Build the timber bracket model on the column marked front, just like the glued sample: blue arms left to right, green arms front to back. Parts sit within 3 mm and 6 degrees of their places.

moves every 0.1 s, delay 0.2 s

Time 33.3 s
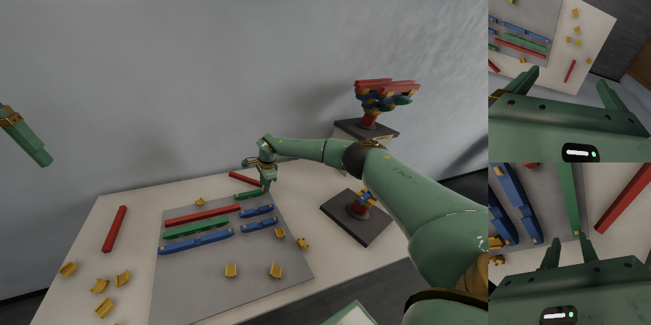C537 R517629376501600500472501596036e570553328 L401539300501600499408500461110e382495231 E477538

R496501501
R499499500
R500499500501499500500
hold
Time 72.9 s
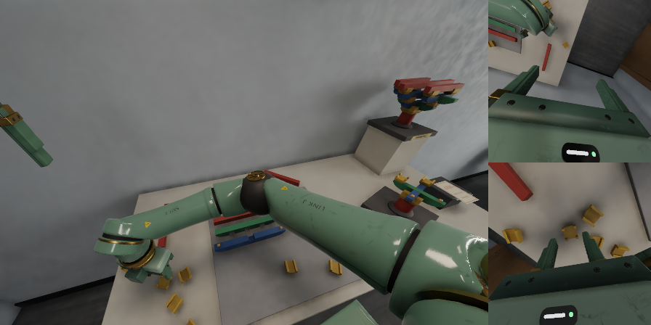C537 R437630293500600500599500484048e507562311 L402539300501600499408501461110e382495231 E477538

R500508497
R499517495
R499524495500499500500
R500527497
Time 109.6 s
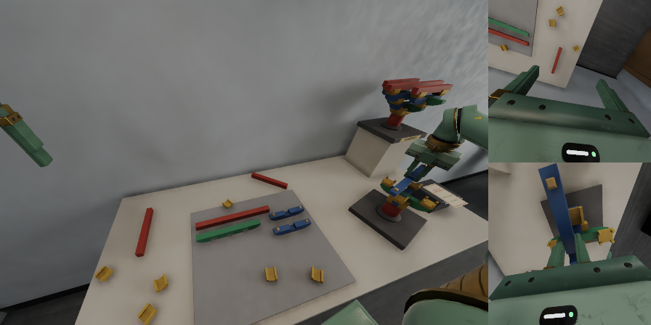C537 R649597360499600499552500414019e621538293 L401538300501600499408500461110e382495231 E477538

R504503489
R505504489
R503505492
R502505496
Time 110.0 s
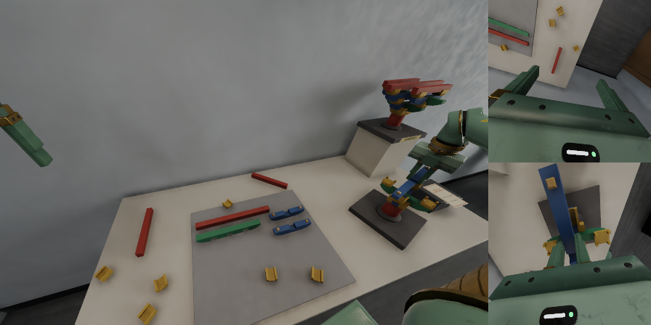C537 R650598357499600500552500414019e623538290 L401538300501600499408500461110e382495231 E477538

R500505499
R500504499
R500504499
R500505499
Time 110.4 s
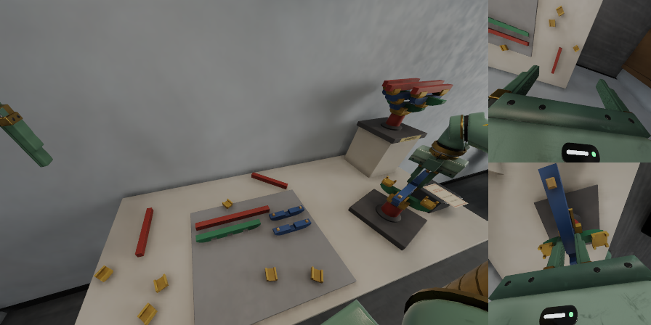C537 R650601356499600500552500414019e624538288 L401538300501600499408500461110e382495231 E477538

R500505500
hold
hold
R500499499
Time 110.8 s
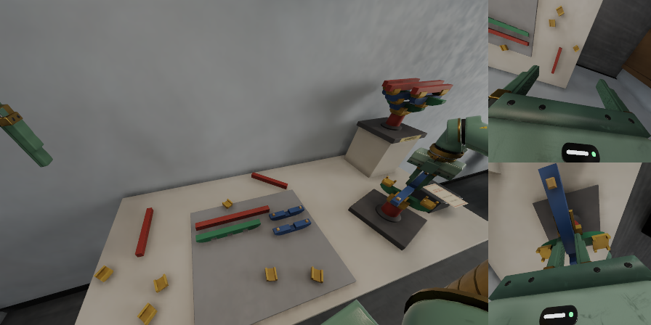C537 R651603356499600500552500414019e624538289 L401538300501600499408500461110e382495231 E477538

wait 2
R500500500501500500514
R500500500501500500513
R500499499
hold
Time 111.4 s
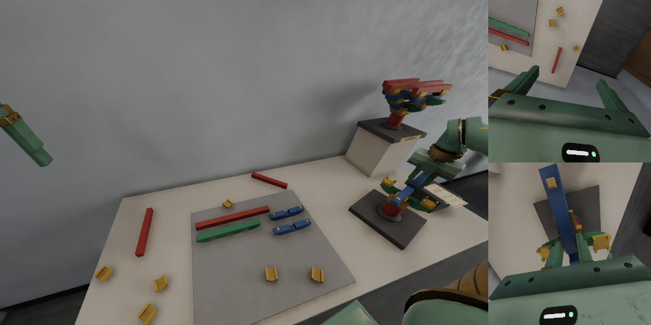C537 R651603356499600501552501414033e624539288 L401538300501600499408500461110e382495231 E477538

R500496500
R500490500
R499484499
R499479499
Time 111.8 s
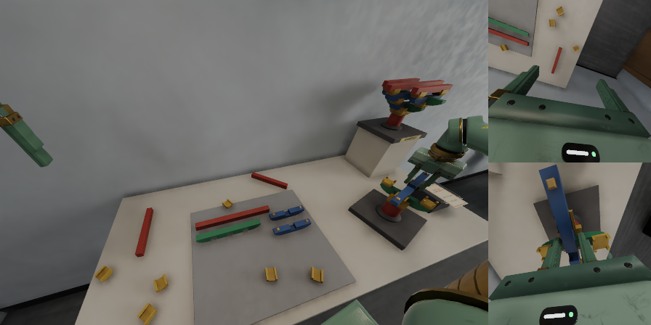C537 R651602356499600501552501414032e624538288 L401538300501600499408500461110e382495231 E477538

R492479499499501500500
R479483498499502500500
R465488498500502500504
R454492497500503500500e506504487 Le500500501
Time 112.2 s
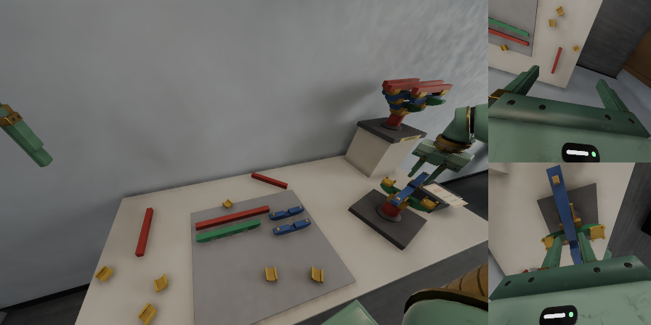C537 R648594356499600501551501414032e625537287 L401538300501600499408500461110e382495231 E477538

R448496496500503500500
R447501497500503500500
R448506496499503501500
R448510496499503501500
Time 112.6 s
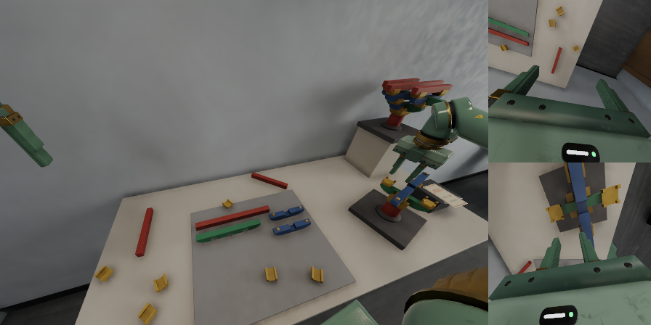C537 R628591355501600501547501412036e627538281 L401539300501600499408500461110e382495231 E477538

R448514496499503501500
R449517497500503501500
R450519497500503501500
R452521496499504501500
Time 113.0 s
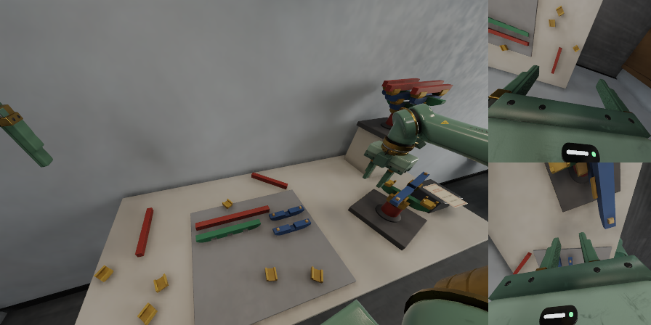C537 R605596353500600501543501410036e627538282 L401539300501600499408500461110e382495231 E477538

R452523497499504501500
R452523497500503500500
R452523497500503500500
R453523497500503501500
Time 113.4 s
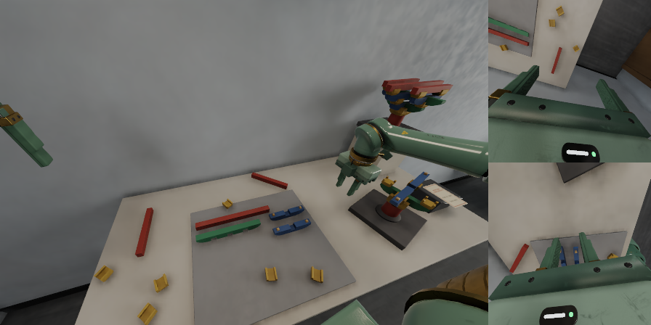C537 R584605352500600500538500408036e623538289 L401539300501600499408500461110e382495231 E477538

R453523497500503501500e481503527
R453523497500503500500e477504529
R453522497501503500500e473505530
R453523497500503501500
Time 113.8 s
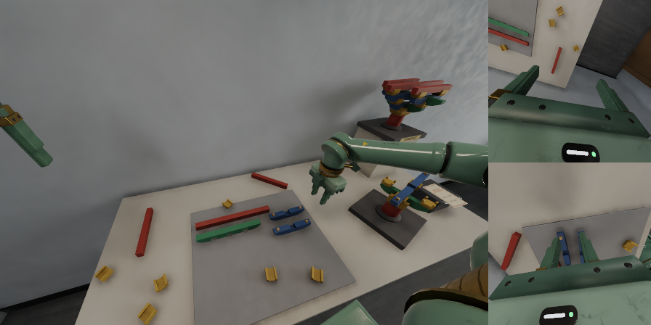C537 R563616351500600500534500406036e616540301 L401539300501600499408500461110e382495231 E477538

R455522498500503501500
R458521498500503500500
R466517498
R476511499
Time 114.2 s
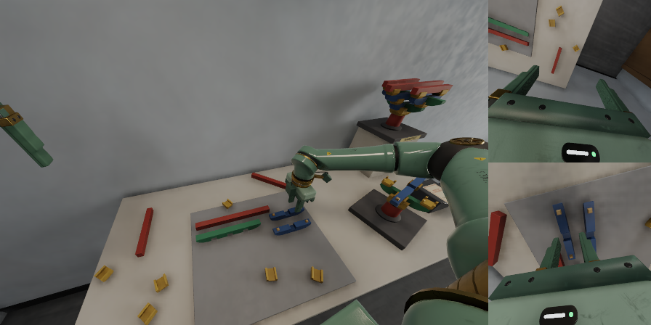C537 R543626349500600500529500404036e603543314 L401539300501600499408500461110e382495231 E477538

R487505499501501501500
hold
hold
hold
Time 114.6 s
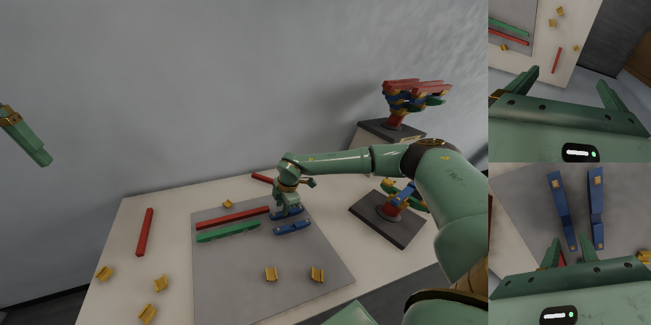C537 R533630349500600500527500404036e595547319 L401539300501600499408500461110e382495231 E477538

R500500500
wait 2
R499505500
R498512500
R498517501
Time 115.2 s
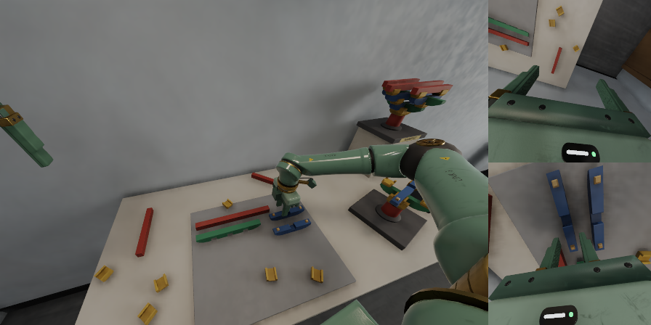C537 R533630349500600500527500404036e595547319 L401539300501600499408500461110e382495231 E477538

R499519500
R500515500500499500500
R501510500
R500505500
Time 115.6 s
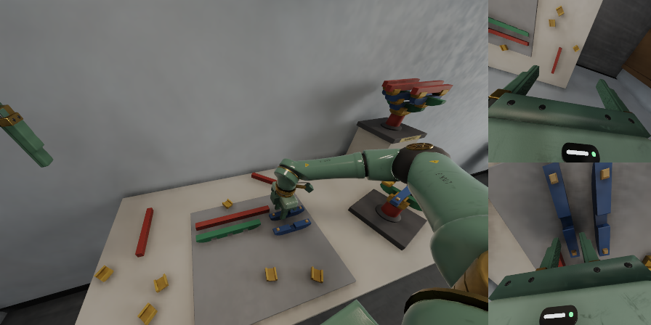C537 R532637349500600500527500404036e592551320 L401539300501600499408500461110e382495231 E477538

R500501499
hold
hold
R500500499500500500464
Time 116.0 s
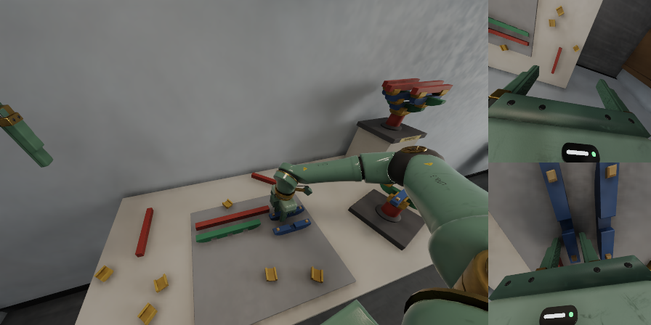C537 R533640349500600500528500404036e591552320 L401539300501600499408500461110e382495231 E477538

hold
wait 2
R500499500
R500493500
R500486500
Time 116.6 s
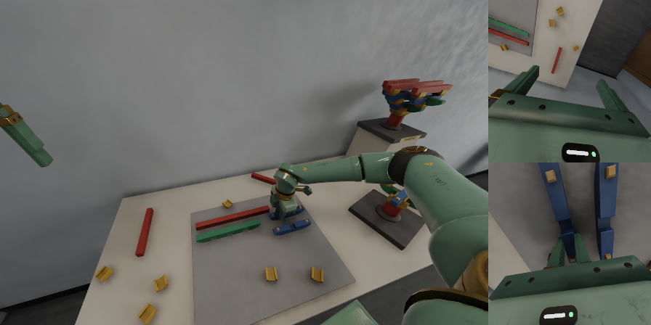C537 R533640349500600500528500404019e591552320 L401539300501600499408500461110e382495231 E477538

R500477499
R500471500
R500475499
R500484499
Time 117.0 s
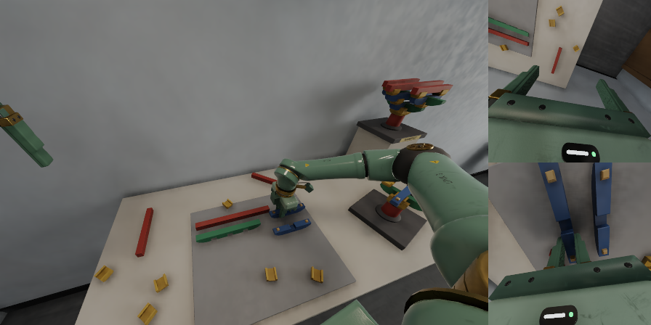C537 R533634349500600500528500404019e593550320 L401539300501600499408500461110e382495231 E477538

R500492500
hold
hold
hold
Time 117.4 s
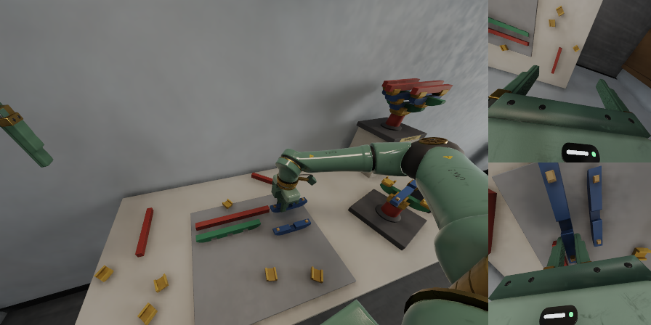C537 R532627349500600500528500404019e595546319 L401539300501600499408500461110e382495231 E477538

hold
R507495501
R516490502500499500500e511491494
R528484504500498500500
R538478505500497500500
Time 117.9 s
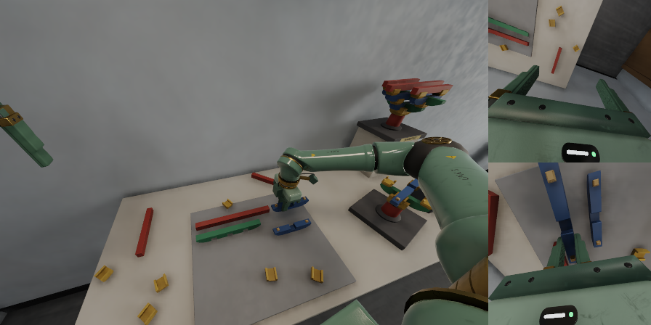C537 R535625349500600500529500404019e596546319 L401539300501600499408501461110e382495231 E477538

R542475505499496500500
R543474506499496499500
R544474507500496499500
R544475507500496500500
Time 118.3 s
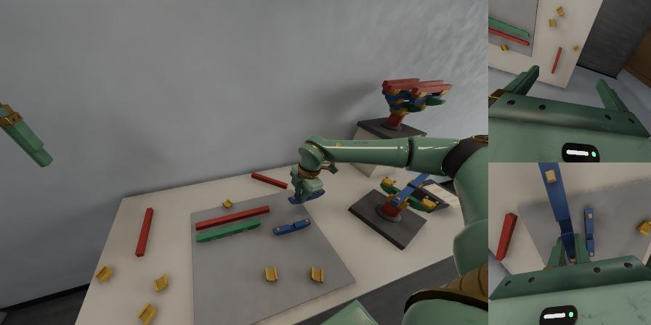C537 R551616352500600500533500406019e606541311 L401539300501600499408501461110e382495231 E477538

R544475506500496500500
R544474506500496499500
R544474507499496499500
R544475508499496499500
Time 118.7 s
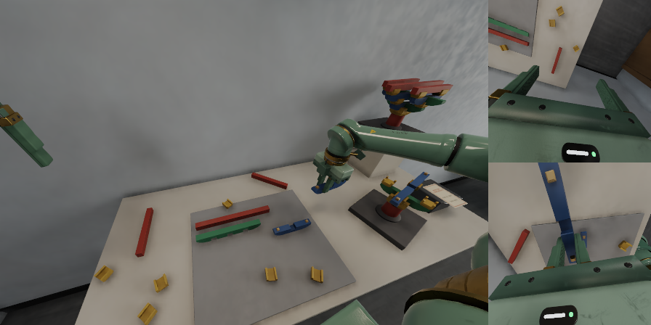C537 R571604355500600500539501408019e616538300 L401539300501600499408501461110e382495231 E477538

R544477508500497499500
R545478507500497499500
R547480507500496499500
R547485508500496499500
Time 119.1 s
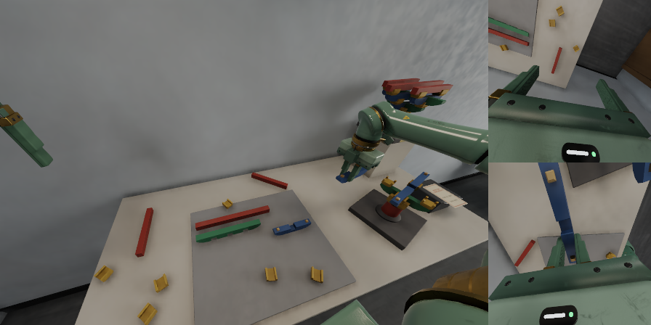C537 R590594359500600500544500410019e621537293 L401539300501600499408501461110e382495231 E477538

R548496509500496500500
R547507508500496499500
R544514508501496499500
R539517507501497499500
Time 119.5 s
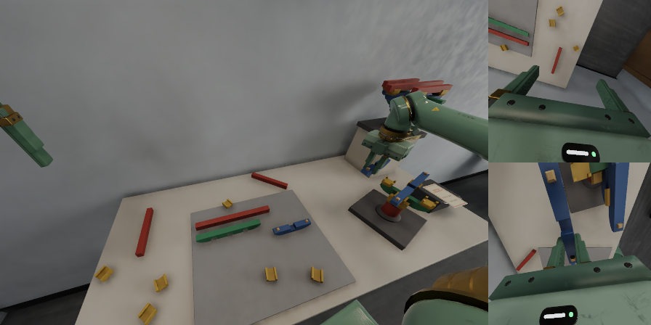C537 R611590362500600499550500413019e623537290 L401539300501600499408501461110e382495231 E477538

R528514505501498499500
R517509503
R508504501
R502501500
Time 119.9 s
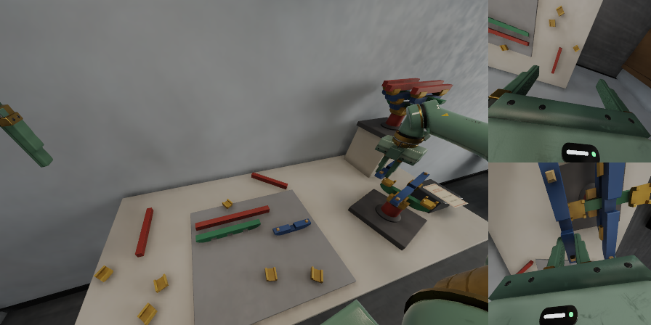C537 R626596365500600500554500416019e622538291 L401539300501600499408500461110e382495231 E477538

hold
hold
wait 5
R504501494
R507503489501501500500
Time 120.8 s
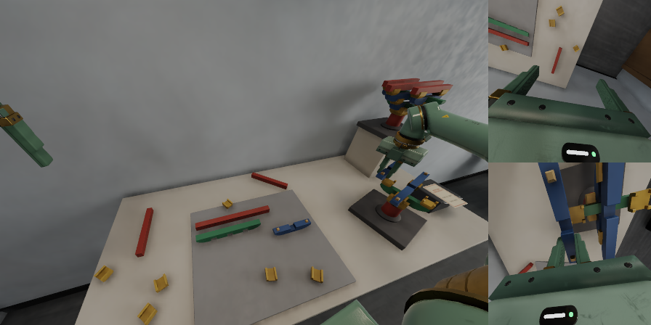C537 R627597365501600500554500416019e622538292 L401539300501600499408500461110e382495231 E477538

R507504489
R504504492
R502505496
R501505499
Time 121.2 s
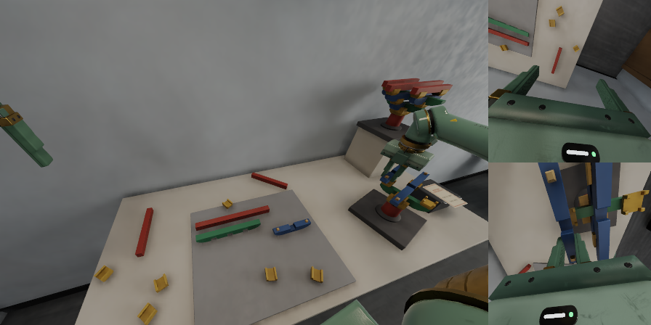C537 R629599361501600501553501415019e624538288 L401539300501600499408500461110e382495231 E477538

R500505499
R500504499
R500504499
R500505500
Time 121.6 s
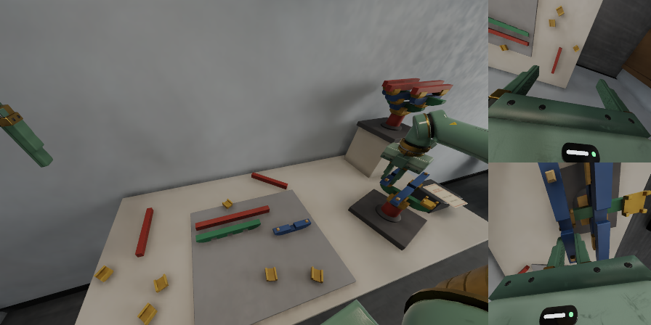C537 R630601361501600501553500415019e624538287 L401539300501600499408500461110e382495231 E477538

R500503500501499500500
hold
R500499499500500500500
hold
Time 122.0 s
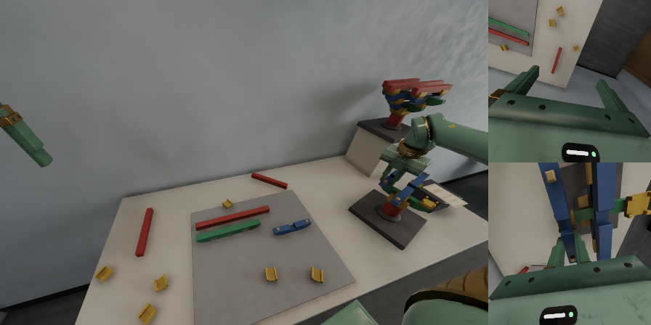C537 R630603361501600502553501416019e624538287 L401539300501600499408500461110e382495231 E477538

hold
R500500500500500500514
R500500500500500500513
hold
hold
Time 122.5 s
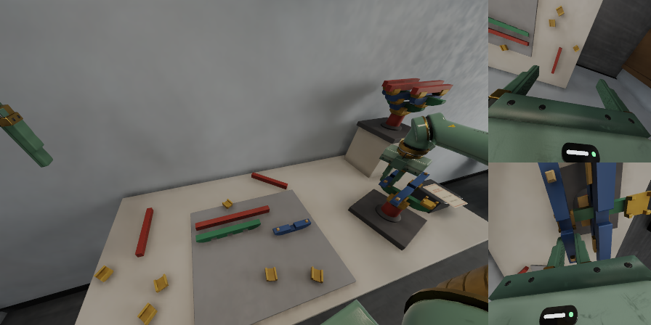C537 R630603361501600501553501415019e624538287 L401539300501600499408500461110e382495231 E477538

R500498499
R500492499
R500486500
R500480500
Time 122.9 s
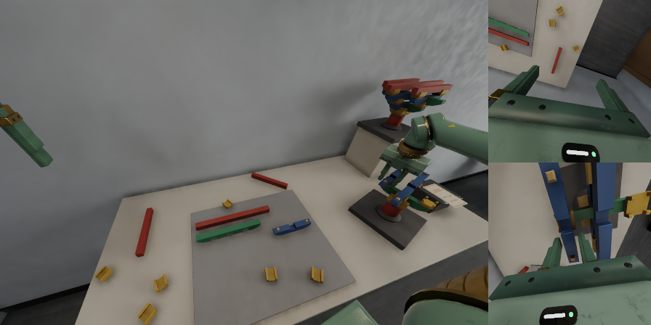C537 R630602360501600501553501415032e624538287 L401539300501600499408500461110e382495231 E477538

R497478499500501500504
R483482495500502500500
R468490490500503500500
R458501487499504500500
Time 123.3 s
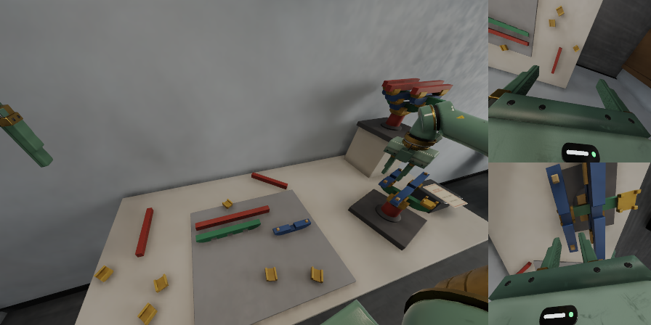C537 R628594360501600502552501415036e625538286 L401539300501600499408500461110e382495231 E477538

R452510486499504500500
R450516486499504500500
R450519486500504501500
R451522486500504501500
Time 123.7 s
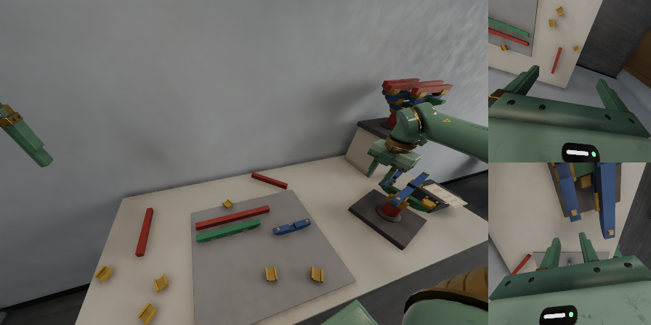C537 R609595355501600501548500412036e626538283 L401539300501600499408500461110e382495231 E477538

R451522485499504501500
R451522486499504501500
R452523486500504501500
R452523486500504501500
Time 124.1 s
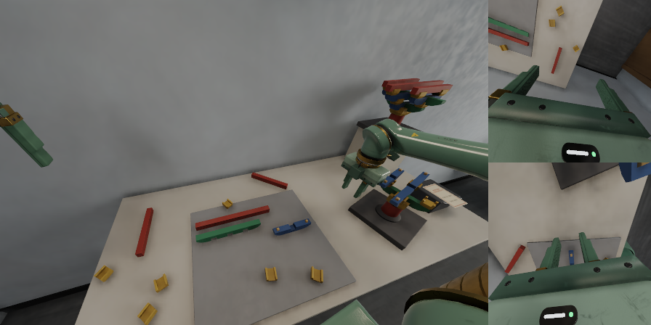C537 R588605349501600501542500409036e625538286 L401539300501600499408500461110e382495231 E477538

R452522486499504501500
R452522486499504501500e484502527
R452522486500504501500
R452521487500504500500
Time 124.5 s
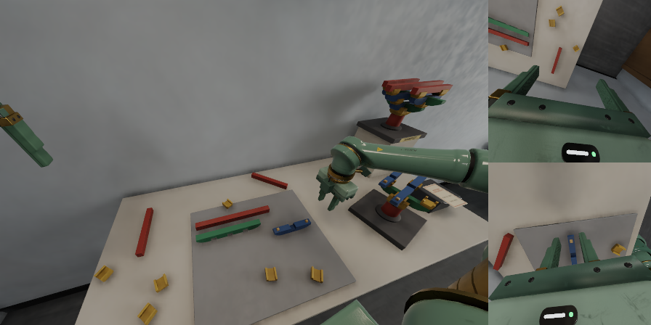C537 R567615343501600500536500407036e620540295 L401539300501600499408500461110e382495231 E477538

R453522486500504500500
R456521488500504501500
R460519489500503501500
R470514491500502501500
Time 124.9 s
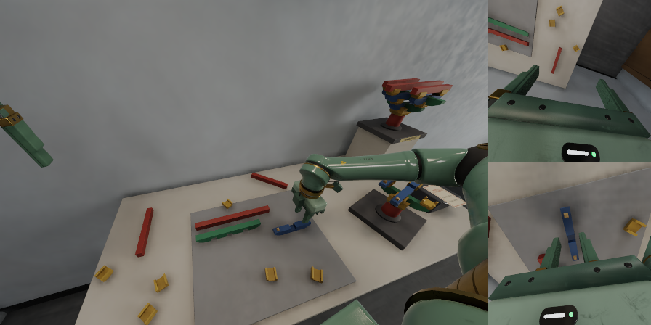C537 R546625337501600500530500405036e610543308 L401539300501600499408500461110e382495231 E477538

R481508494
R492503498
R498501499500500500500
hold
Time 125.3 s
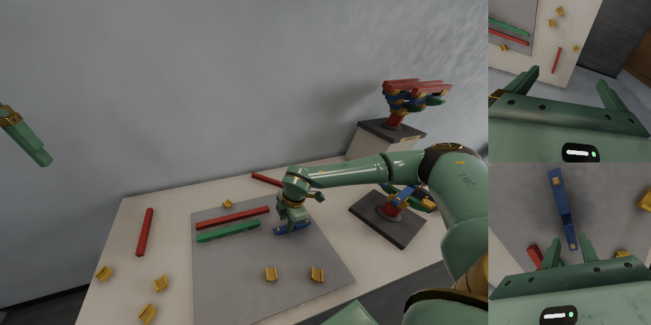C537 R534630334500600500528500404036e600547316 L401539300501600499408500461110e382495231 E477538

hold
hold
R501505500
R502511499500501500500
R501517499
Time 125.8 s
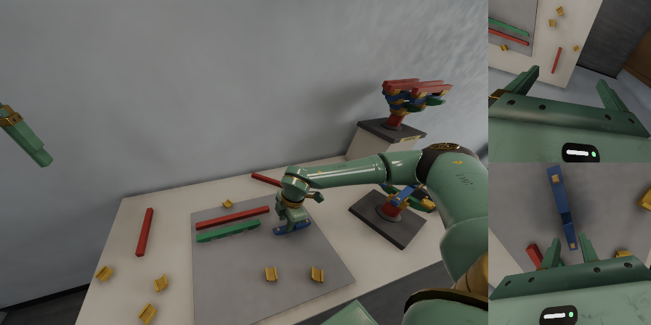C537 R534631333500600500527500404036e599548316 L401539300501600499408500461110e382495231 E477538

R500519500e495506503
R500515500
R500509500
R500504500
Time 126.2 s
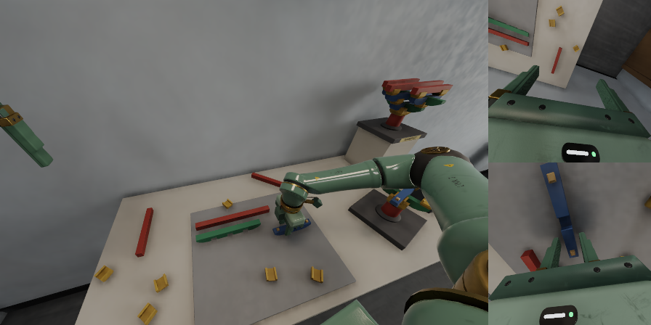C537 R534637333500600499527499404036e598550317 L401539300501600499408500461110e382495231 E477538

hold
hold
R501500499501500500464
hold
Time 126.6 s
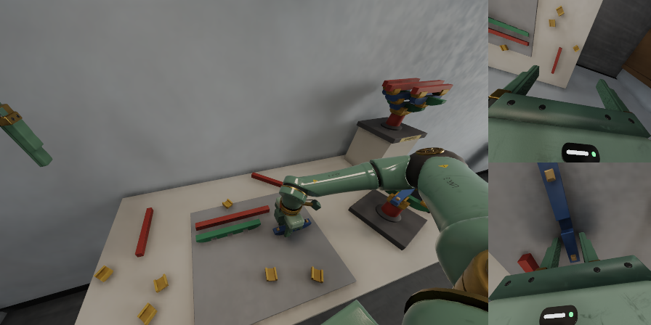C537 R534640333500600500527500404036e597551317 L402538300501600499408500461110e382495231 E477538

R500500499500500500500
hold
R500499500
R500494500
R500487500
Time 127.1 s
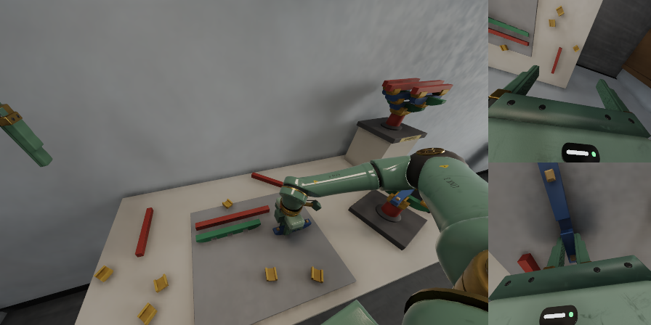C537 R534640333500600500527500404019e597551317 L402538300501600499408500461110e382495231 E477538

R500477499
R500471500
R500475500
R500484499
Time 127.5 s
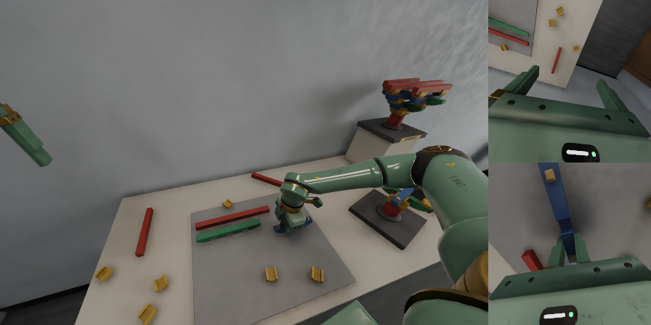C537 R534634333500600500527500404019e599549316 L402538300501600499408500461110e382495231 E477538

R500492499
hold
hold
hold
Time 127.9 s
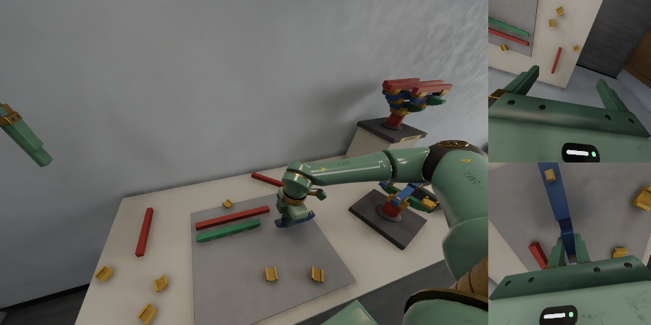C537 R534627333500600500527500404019e601546315 L402538300501600499408500461110e382495231 E477538

R500500500
hold
R500500501
hold
R500500500
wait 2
R507494499
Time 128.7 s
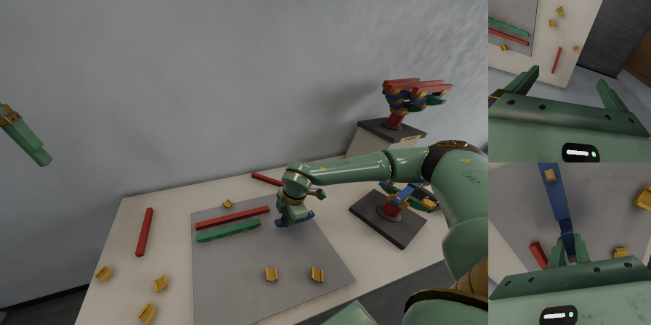C537 R534627334500600500527500404019e600546315 L402538300501600499408500461110e382495231 E477538

R514488500500499500500
R524479501500498500500
R534472501500497500500
R538468500499497500500
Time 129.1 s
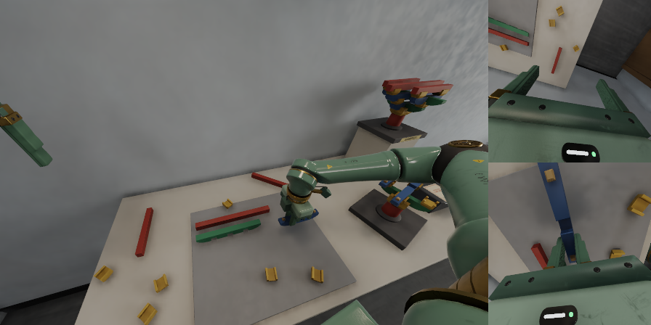C537 R539623334500600500528500404019e603545313 L402538300501600499408501461110e382495231 E477538

R539467500499497499500
R539468501499497499500
R539468501500496500500
R540468501500496500500
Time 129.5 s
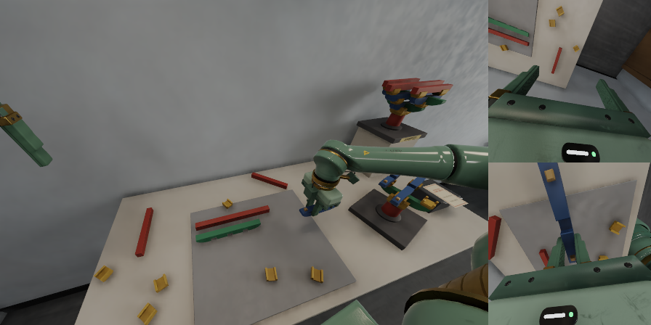C537 R555609335500600500532500405019e616539301 L402538300501600499408501461110e382495231 E477538

R540468501500497499500
R542470502499497499500
R543473502499497499500
R545477502500497499500e510503476
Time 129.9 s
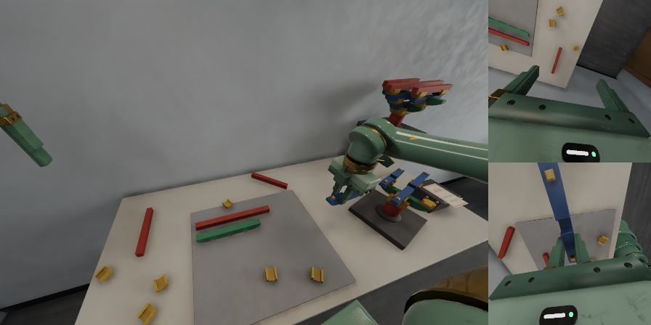C537 R573595336500600501537501407019e625538286 L401538300501600499408501461110e382495231 E477538

R547480502500496499500e508504478
R549483502500496499500e505502480
R550487503500497499500e504500483
R551492503500497499500
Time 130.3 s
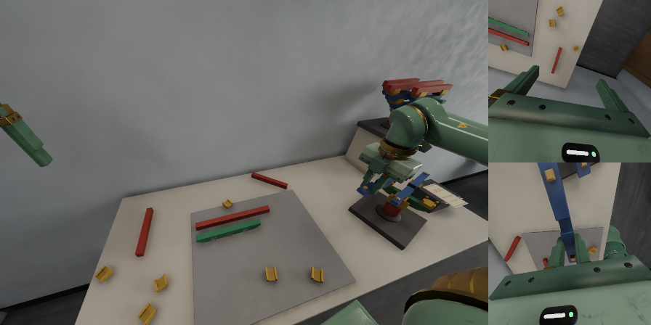C537 R593585337500600500542500409019e629540275 L401539300501600499408501461110e382495231 E477538

R552495503500497499500
R552498502500497499500
R552502502500497499500
R551508503500497499500e501502497
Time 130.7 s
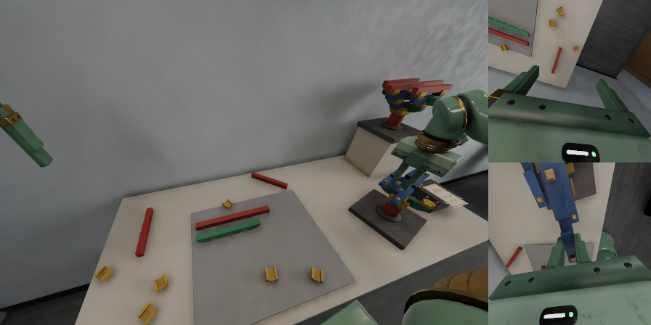C537 R616582338500600500547500412019e631539268 L401539300501600499408501461110e382495231 E477538

R548515503500497499500
R539524502501497499500
R529530501501497499500
R516525501
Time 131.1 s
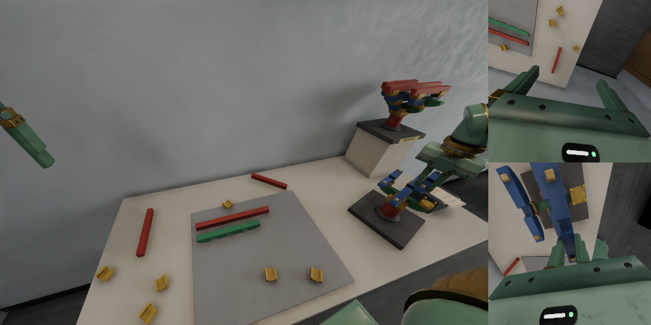C537 R637588339500600500551500414019e631540267 L401540300501600499408500461110e381496231 E477538

R505517500500499499500
R501508500500499499500
hold
hold
